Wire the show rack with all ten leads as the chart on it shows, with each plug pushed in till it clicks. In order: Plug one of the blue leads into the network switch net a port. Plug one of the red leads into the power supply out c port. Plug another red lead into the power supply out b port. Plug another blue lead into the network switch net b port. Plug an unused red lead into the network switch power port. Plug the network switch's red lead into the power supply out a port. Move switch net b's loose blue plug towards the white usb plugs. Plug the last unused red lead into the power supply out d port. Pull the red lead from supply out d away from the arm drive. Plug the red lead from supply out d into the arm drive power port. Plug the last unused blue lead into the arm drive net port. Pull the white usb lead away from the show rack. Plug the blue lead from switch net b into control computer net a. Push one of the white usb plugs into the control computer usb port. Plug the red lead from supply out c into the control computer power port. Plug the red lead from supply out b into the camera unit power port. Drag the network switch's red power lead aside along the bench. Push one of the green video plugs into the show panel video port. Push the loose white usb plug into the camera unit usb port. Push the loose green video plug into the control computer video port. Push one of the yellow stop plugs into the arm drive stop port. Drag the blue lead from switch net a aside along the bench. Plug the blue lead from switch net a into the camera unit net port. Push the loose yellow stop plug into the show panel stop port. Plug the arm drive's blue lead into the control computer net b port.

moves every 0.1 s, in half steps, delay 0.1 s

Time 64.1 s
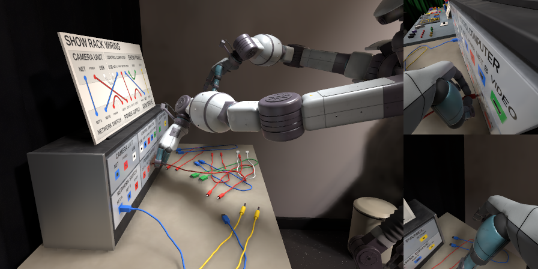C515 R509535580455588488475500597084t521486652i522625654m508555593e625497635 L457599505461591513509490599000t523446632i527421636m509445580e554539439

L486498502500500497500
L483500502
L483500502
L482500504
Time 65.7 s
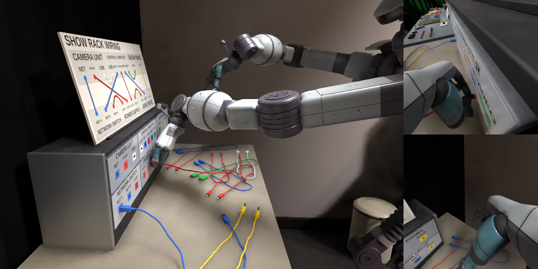C515 R509535580454588488475500597084t521486652i522625654m508555593e625497635 L454599506463592513508489599000t520445632i526421636m509444579e554538443

hold
hold
Rt500502501i499497501 Lt505484490i503517491
Rt500505501i499494500 Lt501496498i501504498
Rt500509501i500491500 Lt500501500i500499500
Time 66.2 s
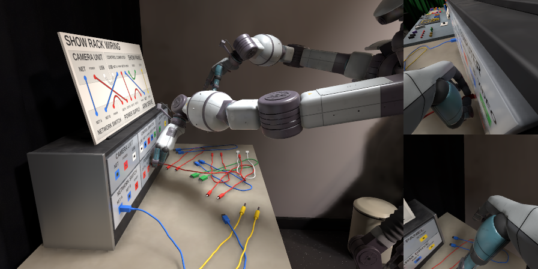C515 R509535580455588488475500597083t521486652i522625654m508555593e625497635 L455599506463592513508489599000t521445632i526421636m509444579e554538443

Rt500511501i500491499
Rt500512501 Lt500501500i500499500
Ri500495499 Lt500501500i500499500
Rt500504498i500495500 Lt500504500i499496500
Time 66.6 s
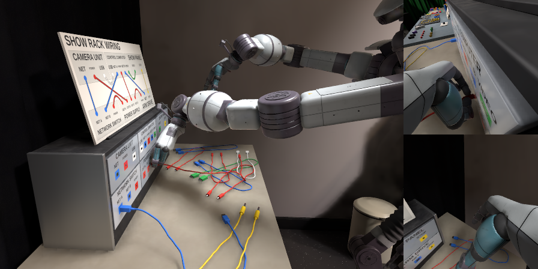C515 R509535580455588488475500597064t522499655i521612655m508555593e625497635 L455599506463592513508490599000t520447632i526420635m509444579e554538443

Rt500506499i500494500 Lt500505500i499495500
Rt500508500i500495500
Ri500493500 Lt502506500i500500499m500501506
Rt499500500i500499500 Lt503509501i501503500m500500507
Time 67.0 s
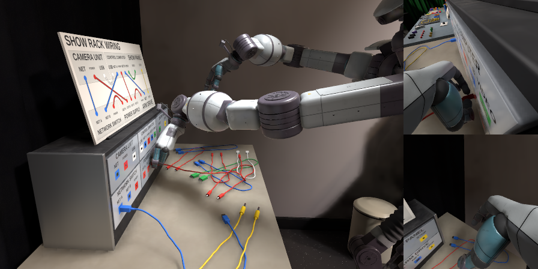C515 R509535580455588488475500597052t522508653i522605654m508555593e625497635 L454600506463592513508489599002t520452632i525415635m509444579e555538443

Rt500501500i500499500 Lm500500507
Rt500507500i500493500 Lt502505501i500503501m500500507
Rt501523499i502477498m500500496 Li500503500m500501506
Rt500500499i500502500m500499500 Li500503500m500501505
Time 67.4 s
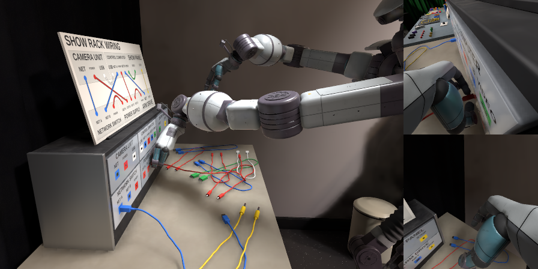C515 R509535580455588488475500597048t521510653i521602655m508555593e625497635 L455600506463592513508489599008t523459633i526418636m509445587e555538443

Rt500495500m500500501 Li500503500
hold
hold
Li500502499
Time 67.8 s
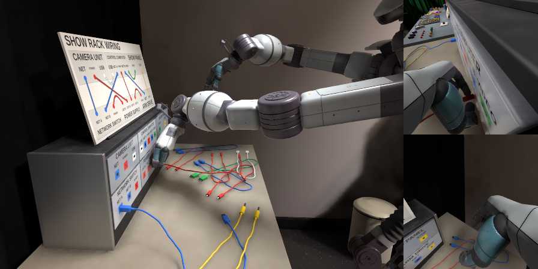C515 R509535580455588488475500597046t522512653i521604655m508555593e625497635 L454600505463592513508489599007t524460633i526421636m509446592e555538443

L499500502
L499498502t500502500i500500499
L500494500i500500499m500500501
R500502497 L503488500500502500500
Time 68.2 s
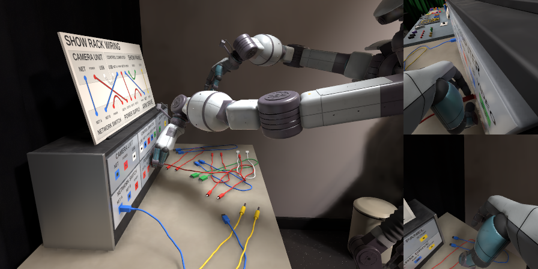C515 R509535580455588488475500597047t522512653i521604655m508555593e625497635 L454599506463592513508489599007t524460634i526421636m509446592e555538443

R502508488 L510480497
R501516476 L521470493500508500500t500503500i499497500
R501530460 L535454479499520502500t500506500i499493500
R501540444 L548444459498530503500t500509500i499491500e489482376
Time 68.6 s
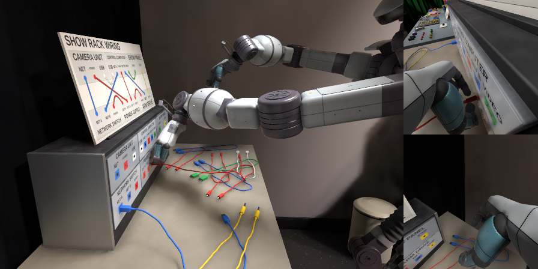C515 R509538577454588488475500597047t522512653i521604655m508555593e622498634 L458594505463592514513490599010t524463633i526419635m509446593e553537433

R502550430 L555452437498538503500i499494500e498488348
R502556420 L557464418498544503500i500498500e512502333
R502564414 L557476405498548503500t500501500e526504322
R501566412e437514457 L560480399498552503500e542494319
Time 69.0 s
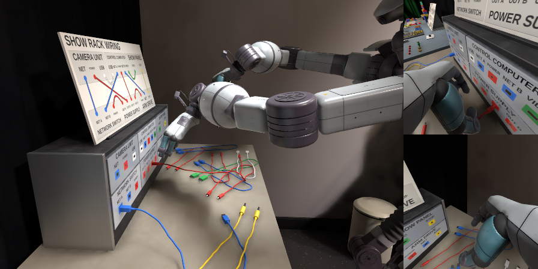C515 R509548564454588488475500597047t522512653i521604655m508555593e615500630 L468585493464591521537493593022t524471633i525412635m509446593e553535408

R501568412498496499500e440516457 L560484395500552503500e558504324
R502566410500488500500e447522461 L560482395500552503500e573502328
R504568411500476500500e461528469 L560484395502552504500e586490331
R502566414500464500500e473528479 L559480396502552504500e597480339
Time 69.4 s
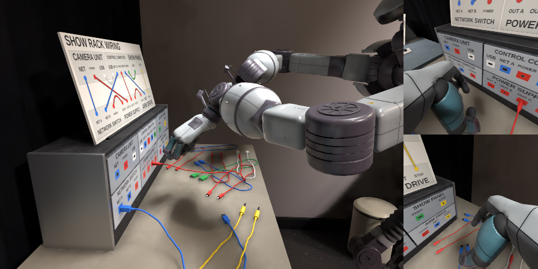C515 R509562544455588486471500596047t522512653i521604655m508555593e602504621 L481581472471590532569496573022t524471633i525413635m509446593e565535371

R502566414500458500500e481528485 L560480395502550504500e609478349
R503568413500454500500e483530486 L562482393503548505500e621474361
R502570410498452499500e482530484 L561480390505540504500e624470376
R501570409497452500500e481532482 L561480390502524501500e618470397
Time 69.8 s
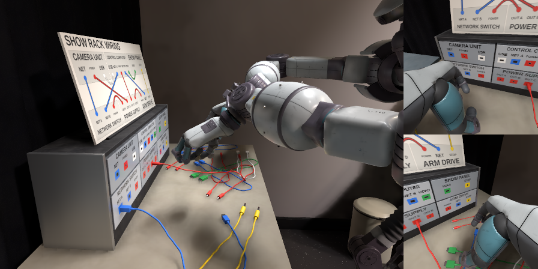C515 R510577525461589475445499583047t522512653i521604655m508555593e596510616 L494576450480589541590500543022t524471633i525413635m509446593e587530339

R500570410499452502500e479534478 L563480392503510500500e614470414
R499568415499454502500e479534475 L563480394e614470424
R499562420497458500500e479530475 L563480394e616468434
R498550432497466500500e482526478 L562482396e617466442
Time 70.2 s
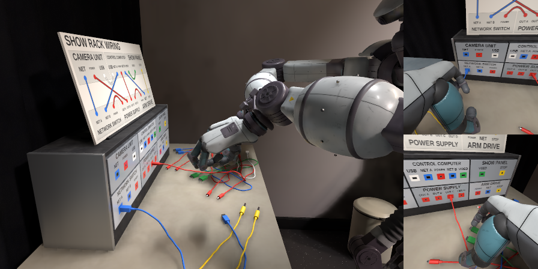C515 R510592505473589463420500559047t522512653i521604655m508555593e591517610 L508572428484588544594500533022t524471633i525413635m509446593e612524319

R500538449499474502500e485518480 L559482404
R499524469499484502500e492514488 L549486419
R498514483 L536488442
R498506496497498500500 L521492463
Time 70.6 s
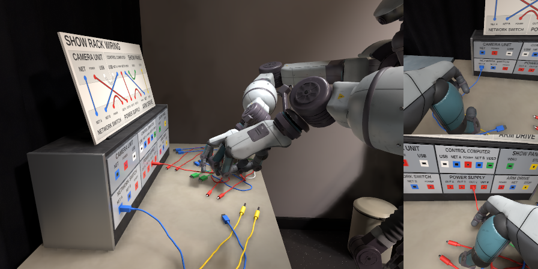C515 R511601492480589458409500542047t522512653i521604655m508555593e587521606 L521568408484588544594500533022t524471633i525413635m509446593e635518309

L512498479
hold
hold
hold
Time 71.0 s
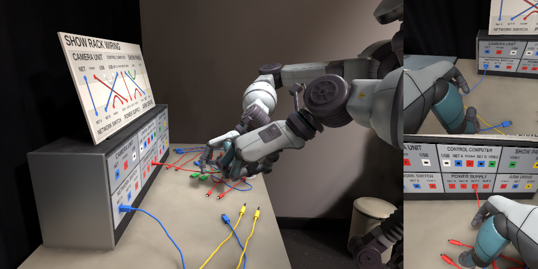C515 R510602492481588457409500542047t522512653i521604655m508555593e587522606 L524567402485588544594500533022t524471633i525413635m509446593e642516307

R495502496
R489508491503500500500
R480518484
R472524480503500500500
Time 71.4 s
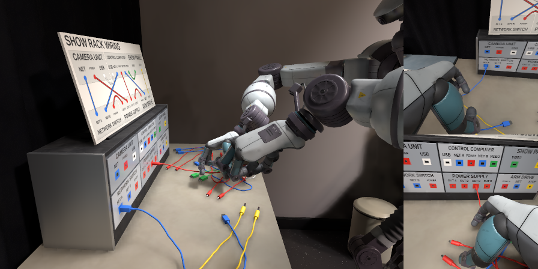C515 R509603491481589458409500542047t522512653i521604655m508555593e586522604 L524567402485588544594500533022t524471633i525413635m509446593e642516307

R469528475503500500500e475510464
R467528477e476512466
R476534481e482522471
R489540488e491524483
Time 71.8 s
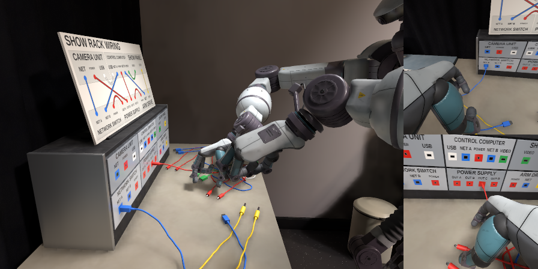C515 R502609486481589459409500541047t522512653i521604655m508555593e581525597 L524567402485588544594500533022t524471633i525413635m509446593e642516307

R509530489e496520489 L500498500
R527518486e499516494
R531508486e500510497
R523502490
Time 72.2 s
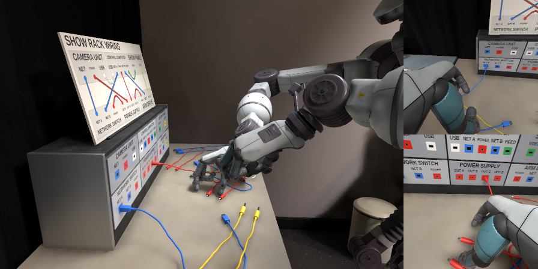C515 R505615483481589459409500542047t522512653i521604655m508555593e580529595 L524567402485588544594500533022t524471633i525413635m509446593e642516307

R512500494
hold
hold
hold
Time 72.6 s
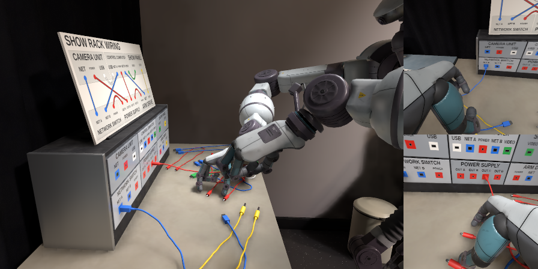C515 R507615482481589459409500542047t522512653i521604655m508555593e580530594 L524567402485588544594500533022t524471633i525413635m509446593e642516307

hold
hold
hold
R497500500t500501498i500498496
R496500499t500505492i501494490
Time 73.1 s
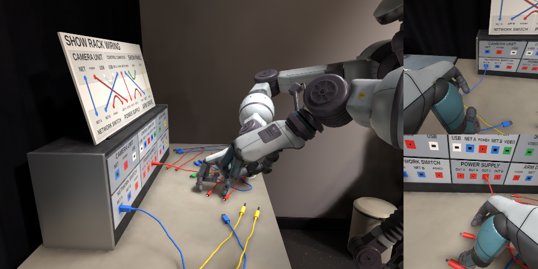C515 R507615482481589459409500542047t522512653i522604654m508555593e580530594 L524567402485588544594500533022t524471633i525413635m509446593e642516307

R494502498t502509484i502492485
R493504499t502510482i503491485
R493504499498502499500t501508487i502491490
R493506499t501508494i502491496
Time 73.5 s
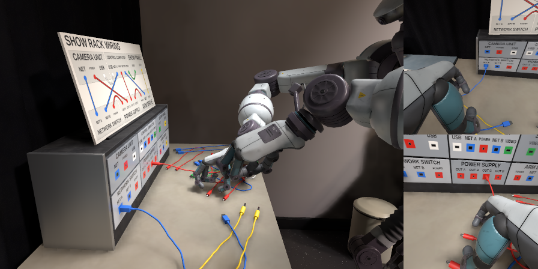C515 R506616482481589459409500542030t524523637i524593637m508555593e580530594 L524567402485588544594500533022t524471633i525413635m509446593e642516307

R496508499t500507498i501492499
R496508499t500507500
R497508500t500498500i500498499
R500508500t501508497i502488496m500500497
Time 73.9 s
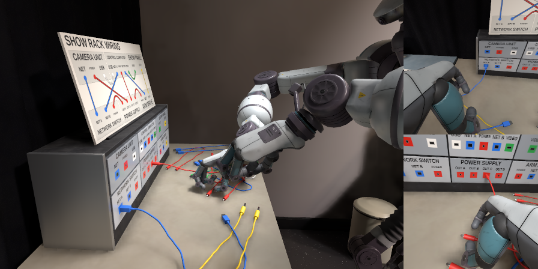C515 R505617482481589459409500542018t524531633i526584635m508555593e579531593 L524567402485588544594500533022t524471633i525413635m509446593e642516307

R500508500t500499500i500499500m500499500
Rt500502500m500500501
R499502502t500499501i499506502
R500502500
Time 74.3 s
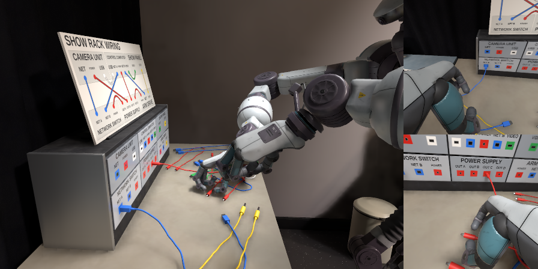C515 R505618482481589459409500542016t524532633i526582635m508554593e579532593 L524567402485588544594500533022t524471633i525413635m509446593e642516307

R500502500
hold
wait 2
R500504500
R502506501
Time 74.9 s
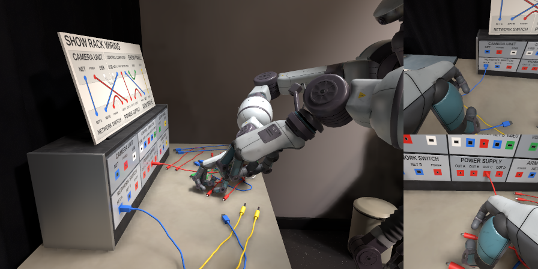C515 R505619482481589459409500542015t525533633i526583635m508555593e579533593 L524567402485588544594500533022t524471633i525413635m509446593e642516307

R502508501e498498499
R499510502
R498510499
R500510500
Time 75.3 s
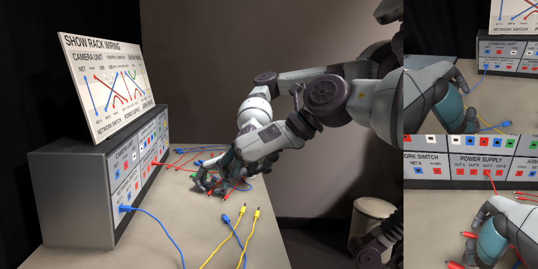C515 R505620482481589459409500542015t525533633i526583635m508555593e579533593 L524567402485588544594500533022t524471633i525413635m509446593e642516307

R500500500t499500501
hold
hold
hold
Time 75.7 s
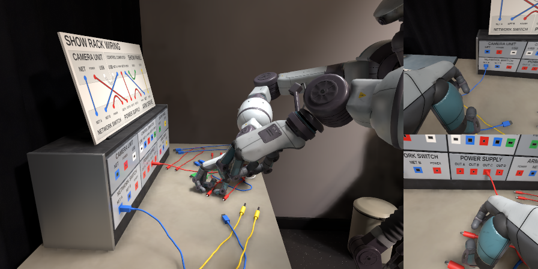C515 R505620482481589459409500542015t524533633i526583635m508555593e579533593 L524567402485588544594500533022t524471633i525413635m509446593e642516307

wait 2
R500504500
Rt500502500i500499500
Rt500505500i501495500
hold
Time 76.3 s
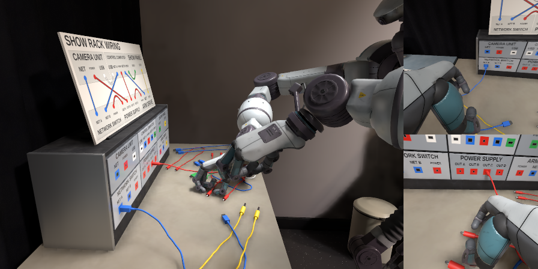C515 R505620482481589459409501542014t524534633i526583635m508555593e579533593 L524567402485588544594500533022t524471633i525413635m509446593e642516307

Ri500495500
Ri500496500
Ri500496500
Rt499502500i500495500
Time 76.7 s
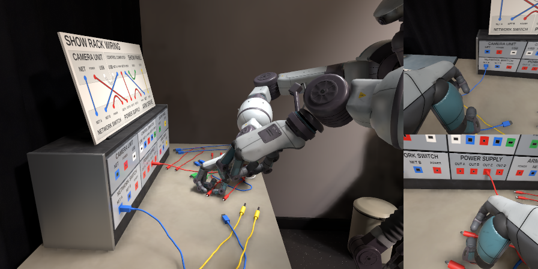C515 R505620482481589459409501542007t525538633i526576635m508555593e579533593 L524567402485588544594500533022t524471633i525413635m509446593e642516307

Rt499503500i500495500
Rt499504500i500495500
Ri500495500
Rt499504500i500495500
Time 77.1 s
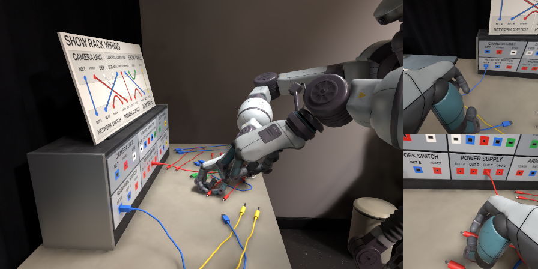C515 R505620482481589459409500542001t525541633i527570635m508555593e579533593 L524567402485588544594500533022t524471633i525413635m509446593e642516307

Rt499500500i500499499
Rt500504498i501497497m500500497
Rt501507496i502493495m500499496
Rt501508497i502492496
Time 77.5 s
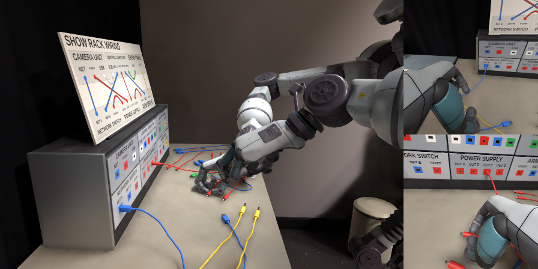C515 R505621482481589459409500542000t525542632i527569635m508555592e579533593 L524567402485588544594500533022t524471633i525413635m509446593e642516307

Ri501493497m500500496
Rt500506498i500494498m500500496
Rt500507498m500500496
Rt500508497i501492496m500500496
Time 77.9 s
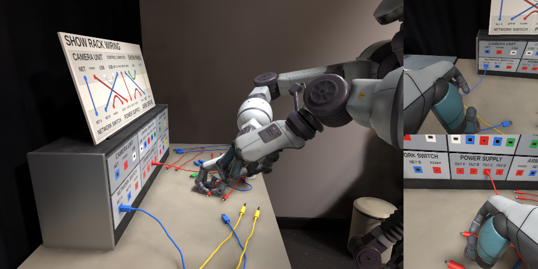C515 R505621482481589459409500542000t525543632i527568635m508554587e579533593 L524567402485588544594500533022t524471633i525413635m509446593e642516307

Rt501508497m500500496
R500500500t501509497i502491496m500500496
R500496500m500500496
R500486500t501508497i502492496m500501497
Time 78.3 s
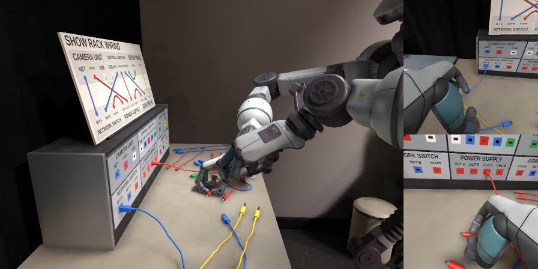C515 R505620482481589459409500542000t525543633i528568635m509554582e579533593 L524567402485588544594500533022t524471633i525413635m509446593e642516307

R499472502t500505498i500495498m500501498
R493448502t500504498i500496498m500501498e498466506
R485426503e497450508
R463414509500502500500t501505498e495444503
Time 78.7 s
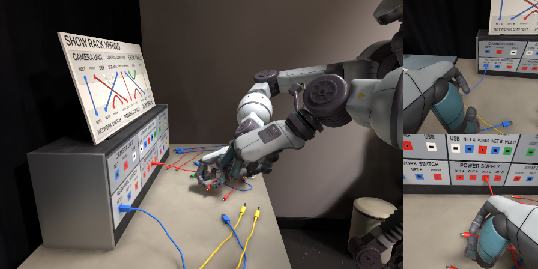C515 R504612482481589459410500543000t524543633i527568636m509555579e579530594 L524567402485588545594500533022t524471633i525413635m509446593e642516307

R439418516500510500500e491450493
R434438516502534501500e476470466
R438460514502562501500t501504498e459492432
R443478508502576501500t501505498e451508410
